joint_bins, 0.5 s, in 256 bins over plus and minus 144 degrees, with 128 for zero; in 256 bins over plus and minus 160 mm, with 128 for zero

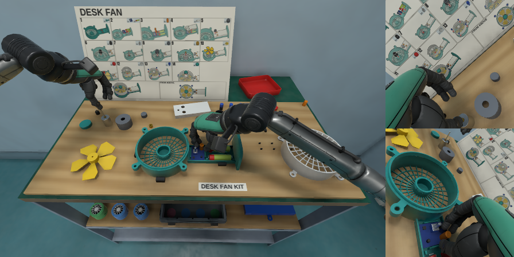R joints 47 40 -51 118 51 -66 11, 454 -27 48, 0 7 -100, 65 76 5, 15, tips 15 32 125, 24 62 126, 7 63 125, -10 41 60, -22 42 54. L joints 65 64 -53 104 61 -65 28, 574 284 120, 0 -1 -100, -99 14 0, 34, tips 15 -22 125, 24 -71 126, 6 -71 125, -10 -40 66, -22 -39 60. Torso joints 222. Base. Head 0 40. Camera 149 0 470, 66 0 -75, 0 -100 0

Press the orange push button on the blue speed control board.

129 128 129 129 129 126 129 38 128 128 128 128 127 128 128 128 128 128 127 132 128 127 131 128 128 128 128 128 128 128 89 128 128 128 128 128 128 128 128 128 128 128 128 128 128 128 128 128 128 128 128 128
